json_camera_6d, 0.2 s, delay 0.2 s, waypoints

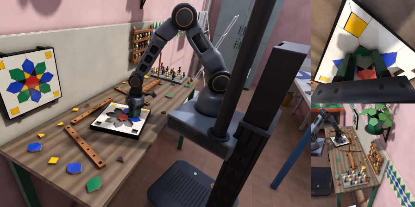R -112 45 952, -11 86 50, 54 47 -70, 42. Base. Camera 561, 10 -86 -50
{"arm": {"position": [-0.112, 0.045, 0.952], "rotation": [0.836, -0.192, 0.514, 0.537, 0.474, -0.697], "gripper": 0.042}, "base": [0.000, 0.000, 0.000]}

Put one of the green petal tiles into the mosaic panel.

{"arm": {"position": [-0.112, 0.046, 0.952], "rotation": [0.836, -0.191, 0.514, 0.537, 0.475, -0.697], "gripper": 0.052}, "base": [0.000, 0.000, 0.000]}
